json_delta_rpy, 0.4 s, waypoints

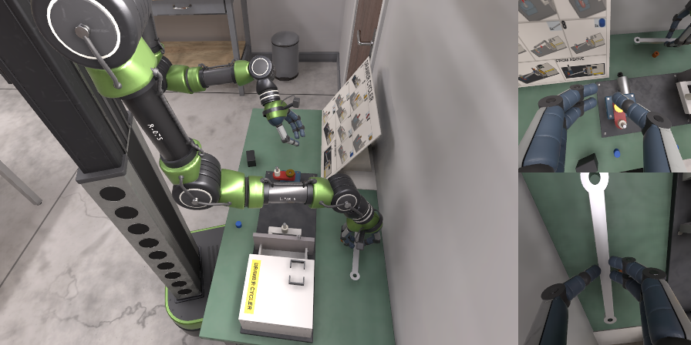R 520 -303 51, 0 0 -100, -90 43 0, 11, tips 0 -14 144, 12 14 146, -12 14 147. L 424 19 196, 50 -28 -82, -50 -86 -1, 20, tips 0 19 145, 12 -18 146, -12 -18 147. Base. Camera 224 -687 901, 6 64 -76, 98 -18 -8

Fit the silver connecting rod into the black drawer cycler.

{"right": {"position": {"x": -28.3, "y": 28.1, "z": 100.9}, "rotation": {"roll": 0.0, "pitch": -0.1, "yaw": 3.1}, "grip": 0.00, "thumb": {"thumb_x": 0.0, "thumb_y": 14.1, "thumb_z": -6.1}, "index": {"index_x": 0.0, "index_y": -12.2, "index_z": -4.8}, "middle": {"middle_x": 0.0, "middle_y": -12.2, "middle_z": -4.5}}, "left": {"position": {"x": -0.1, "y": 0.1, "z": 0.0}, "thumb": {"thumb_x": 0.0, "thumb_y": -0.2, "thumb_z": -0.4}, "index": {"index_x": 0.0, "index_y": 0.4, "index_z": -0.3}, "middle": {"middle_x": 0.0, "middle_y": 0.1, "middle_z": 0.0}}, "base": {"forward": -0.1, "left": 0.1, "turn_left": 0.0}}
